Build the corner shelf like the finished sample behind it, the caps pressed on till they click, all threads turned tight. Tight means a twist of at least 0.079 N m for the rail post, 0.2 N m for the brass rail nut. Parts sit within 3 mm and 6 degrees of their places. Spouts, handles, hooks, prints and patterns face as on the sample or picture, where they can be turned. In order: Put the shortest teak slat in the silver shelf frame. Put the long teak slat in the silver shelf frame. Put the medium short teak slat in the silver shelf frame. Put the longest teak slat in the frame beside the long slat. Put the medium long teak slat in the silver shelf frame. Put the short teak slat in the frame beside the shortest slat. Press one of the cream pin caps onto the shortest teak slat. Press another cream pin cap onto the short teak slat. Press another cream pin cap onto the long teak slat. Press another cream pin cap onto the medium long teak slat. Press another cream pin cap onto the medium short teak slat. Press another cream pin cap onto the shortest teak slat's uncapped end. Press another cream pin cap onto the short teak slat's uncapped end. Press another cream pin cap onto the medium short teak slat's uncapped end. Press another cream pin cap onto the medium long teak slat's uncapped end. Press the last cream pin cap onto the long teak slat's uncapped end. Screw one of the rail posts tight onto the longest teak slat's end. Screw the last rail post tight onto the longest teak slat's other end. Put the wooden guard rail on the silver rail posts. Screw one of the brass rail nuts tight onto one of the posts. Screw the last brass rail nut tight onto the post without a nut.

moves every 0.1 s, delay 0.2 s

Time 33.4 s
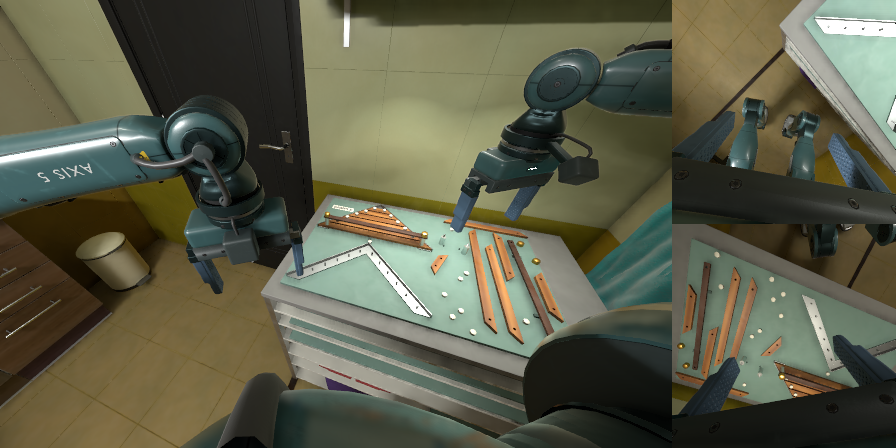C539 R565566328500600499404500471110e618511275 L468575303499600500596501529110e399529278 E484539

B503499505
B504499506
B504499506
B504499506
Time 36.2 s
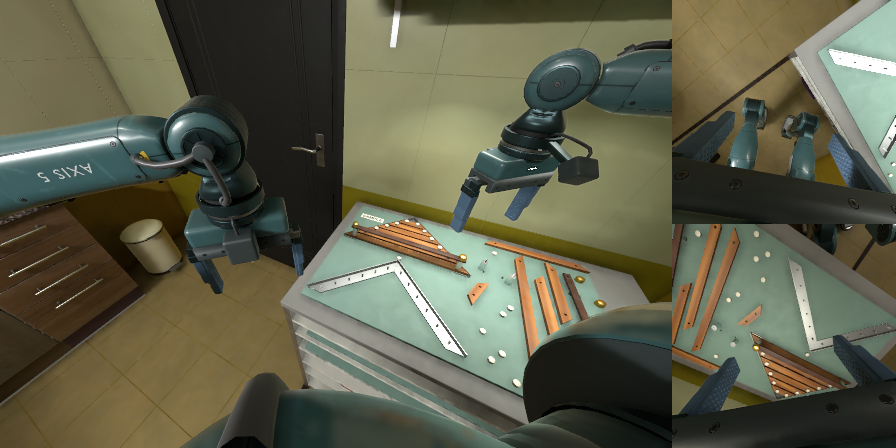C540 R567563330500600499404500471110e620508277 L470572305499600500596501528110e400527281 E484539

B501499501
hold
hold
hold
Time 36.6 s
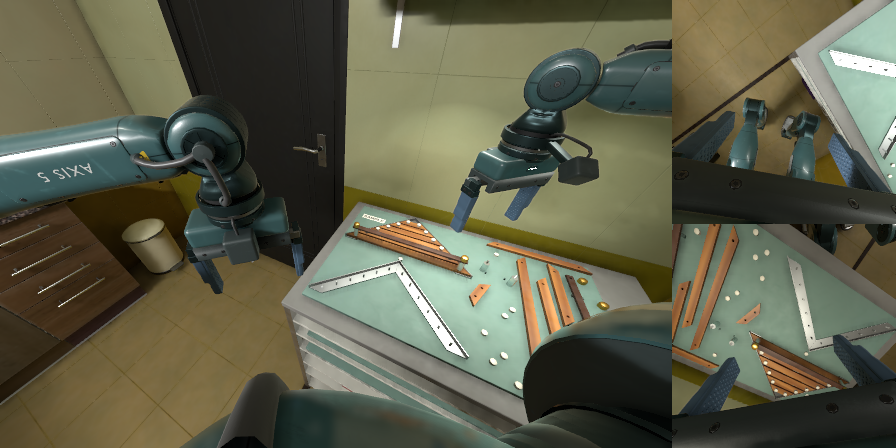C540 R568563330500600499404500471110e620508276 L470572305499600500596501528110e400527281 E484539

hold
E488503
E461510
E429518
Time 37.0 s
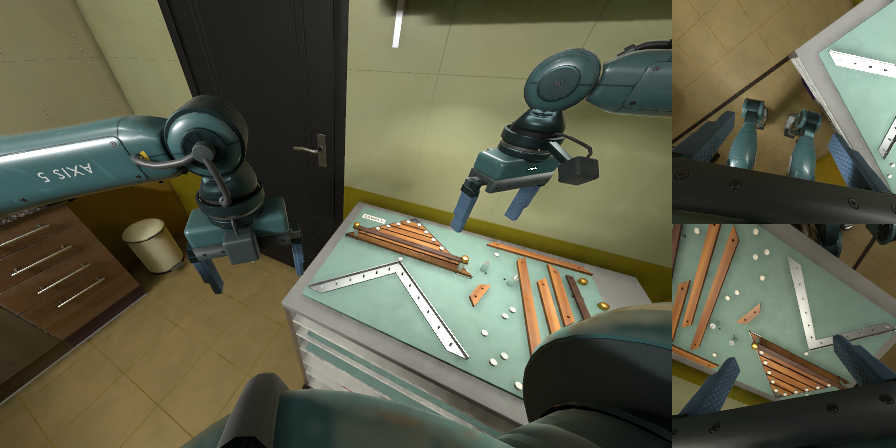C540 R568563329500600499404500471110e620508276 L470572305499600500596501528110e400527281 E484540

E403524
E392527
E402524
E431517
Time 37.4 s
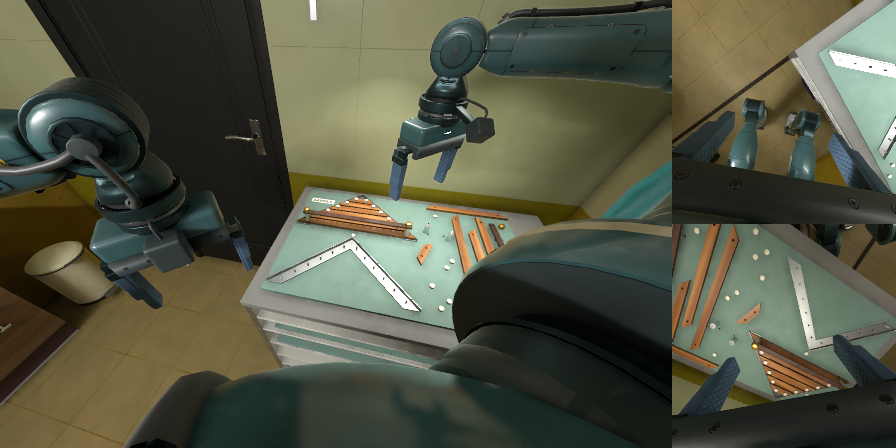C543 R538565345500600499414500449110e603510306 L450574297499600500586501551110e388528257 E463545

hold
hold
hold
hold
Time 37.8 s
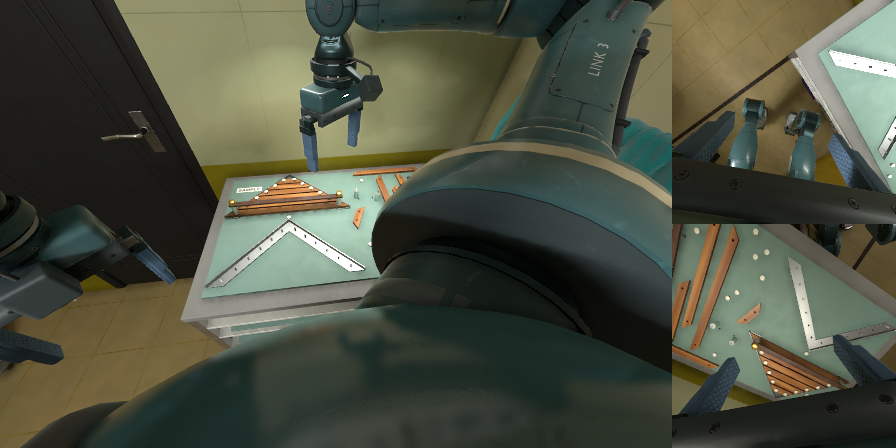C548 R501555353500600500436500423110e575500339 L434564279500600500564501577110e390518220 E449548

hold
hold
hold
hold
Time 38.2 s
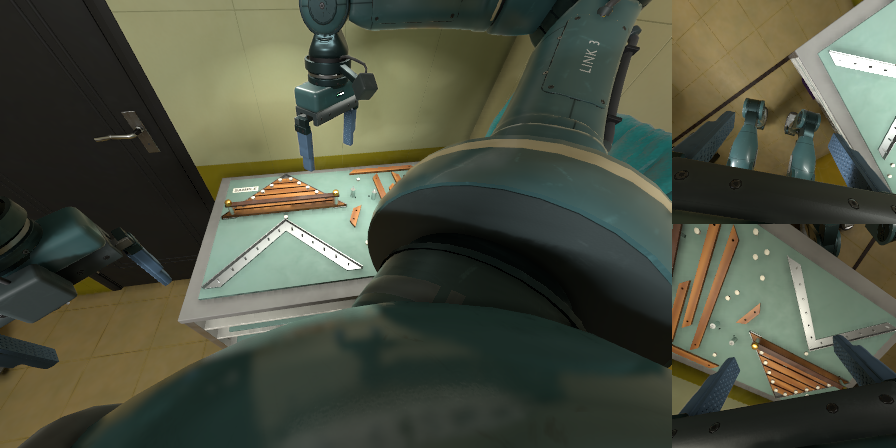C548 R499555353500600500438500422110e573500340 L433564278500600500563501578110e390518218 E449548

R502501502500498500500
R504502504500496500500e504502499
R506504506501494500500e506501497
R509505508501491501500e507505497
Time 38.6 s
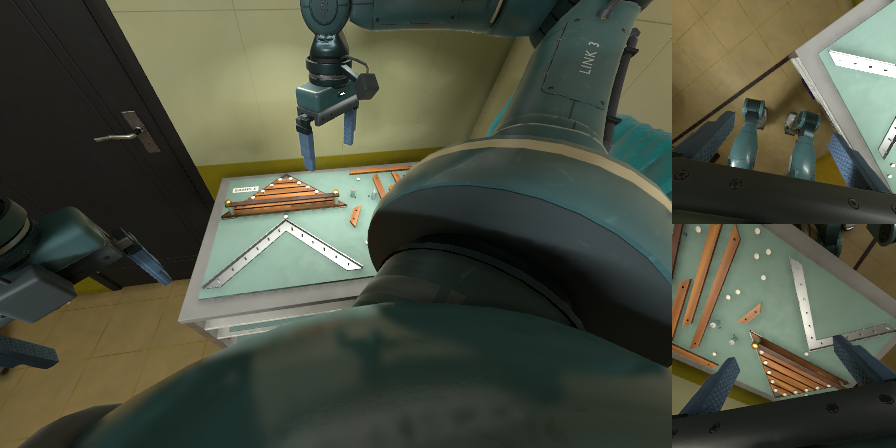C548 R500556354500600500440500420110e574500340 L433564278500600500563501578110e390518218 E449548

R511507510501489501500e511507496
R513508512501487500500e510507496
R514510512501484500500e509509497
R515513512501481500500e511512497
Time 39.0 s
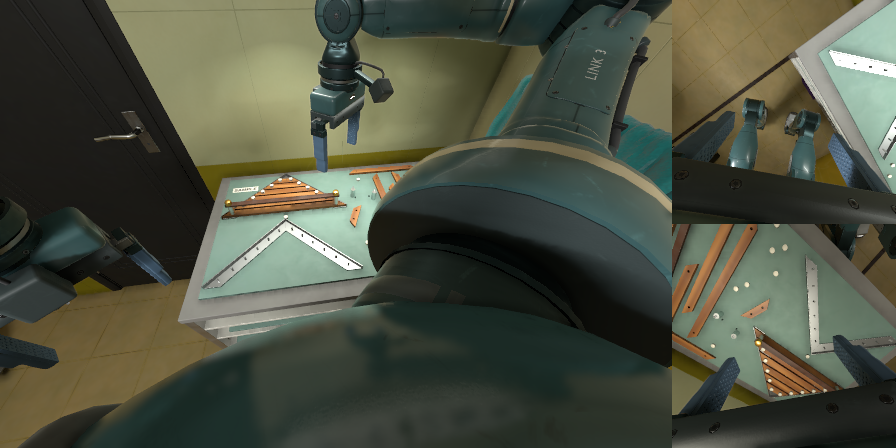C548 R505558359499600501454500411110e578503338 L433564278500600500563501578110e390518218 E449548

R515516511501479500500e512512496
R515518511501477500500e511514497
R514519510500475500500e510516498
R513521508500473500500e509517498
